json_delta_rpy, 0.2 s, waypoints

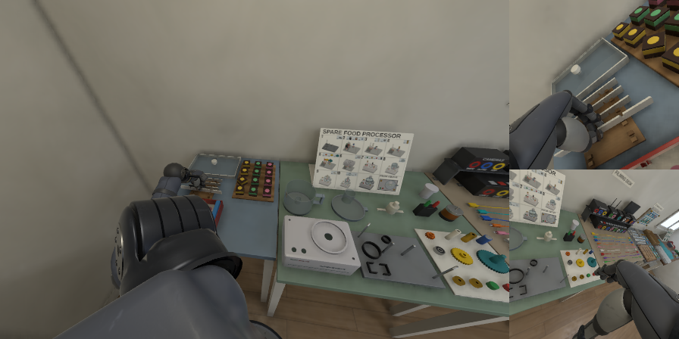R 542 -155 352, 0 0 -100, 100 0 0, 96, tips 15 -12 123, 21 106 124, 4 106 125, -13 107 122, -28 104 102. L 215 679 43, 0 0 -100, -70 -71 0, 0, tips 15 -40 124, 25 -52 125, 6 -53 125, -10 -40 60, -21 -40 54. Base. Head 54 41. Camera 99 68 660, 44 61 -66, 81 -59 0

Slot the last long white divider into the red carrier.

{"right": {"position": {"x": 0.0, "y": 0.0, "z": -0.1}, "thumb": {"thumb_x": 0.0, "thumb_y": 0.1, "thumb_z": 0.0}}, "left": {"position": {"x": -8.5, "y": -8.3, "z": 22.8}, "rotation": {"roll": 0.4, "pitch": -0.3, "yaw": 0.0}, "thumb": {"thumb_x": 2.1, "thumb_y": -16.6, "thumb_z": -6.9}, "index": {"index_x": -2.8, "index_y": 9.2, "index_z": -3.7}, "middle": {"middle_x": -0.7, "middle_y": 7.7, "middle_z": -3.8}, "ring": {"ring_x": 0.0, "ring_y": -1.1, "ring_z": -2.1}, "little": {"little_x": 0.3, "little_y": -0.3, "little_z": -1.4}}, "head": {"pan": -0.1, "tilt": 0.0}}
